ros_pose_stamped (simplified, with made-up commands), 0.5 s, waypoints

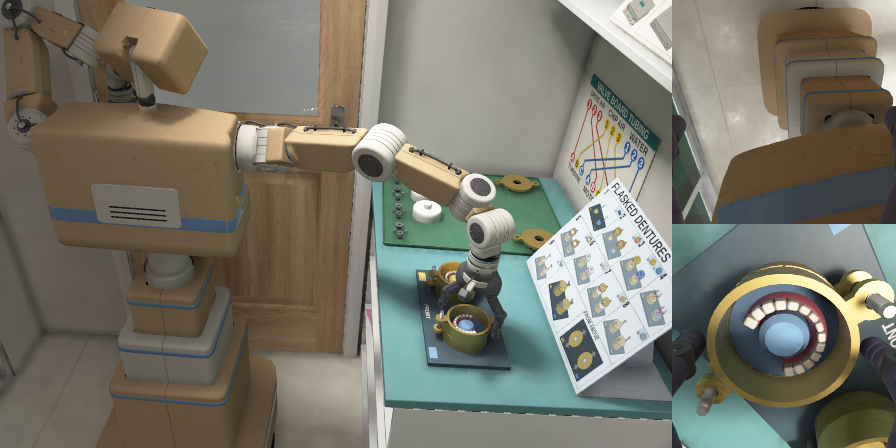R -250 -734 63, 0 0 -100, 55 84 0, 103, tips 0 -60 146, 0 59 147. L 184 129 172, 0 0 -100, 0 -100 0, 126, tips 0 75 146, 0 -74 147. Base. Camera -1127 -482 895, 82 3 -57, 7 -100 4
right_pose: {position: {x: -0.2496, y: -0.7343, z: 0.0635}, orientation: {x: -0.285, y: -0.958, z: 0.000, w: 0.000}}
right_gripper: {position: 0.1025}
right_thumb: {thumb_x: 0.0000, thumb_y: -0.0600, thumb_z: 0.1464}
right_index: {index_x: 0.0000, index_y: 0.0591, index_z: 0.1471}
left_pose: {position: {x: 0.1842, y: 0.1290, z: 0.1717}, orientation: {x: -1.000, y: 0.000, z: 0.001, w: 0.001}}
left_gripper: {position: 0.1261}
left_thumb: {thumb_x: 0.0000, thumb_y: 0.0746, thumb_z: 0.1460}
left_index: {index_x: 0.0000, index_y: -0.0741, index_z: 0.1465}
base: {forward: 0.0000, left: 0.0000, turn_left: 0.000}

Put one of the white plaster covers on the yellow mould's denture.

right_pose: {position: {x: -0.2474, y: -0.7342, z: 0.0902}, orientation: {x: -0.285, y: -0.958, z: 0.000, w: 0.000}}
right_gripper: {position: 0.0799}
right_thumb: {thumb_x: 0.0000, thumb_y: -0.0473, thumb_z: 0.1464}
right_index: {index_x: 0.0000, index_y: 0.0493, index_z: 0.1471}
left_pose: {position: {x: 0.1842, y: 0.1288, z: 0.1718}, orientation: {x: -1.000, y: 0.000, z: 0.001, w: 0.001}}
base: {forward: -0.0002, left: 0.0002, turn_left: 0.000}
